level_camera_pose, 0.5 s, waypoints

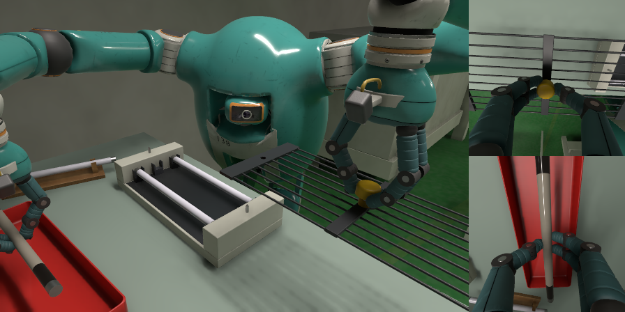R -323 316 377, 0 100 0, -67 0 -75, 9, tips 0 -13 144, 12 13 146, -12 13 146. L 161 203 331, -1 100 -1, -69 0 72, 17, tips 0 18 145, 12 -15 146, -12 -18 147. Base. Camera 406, 0 44 90, 100 -1 0
R419579344500600500433500425009t500500500i500500500m500500500 L540551333499600499431500572017t500500500i500500500m500500500 B500500500

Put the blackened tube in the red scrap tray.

R420586344500600500433500425000t500533478i500471485m500471485 L540550333499600499431500572002t500477489i500517493m500522490
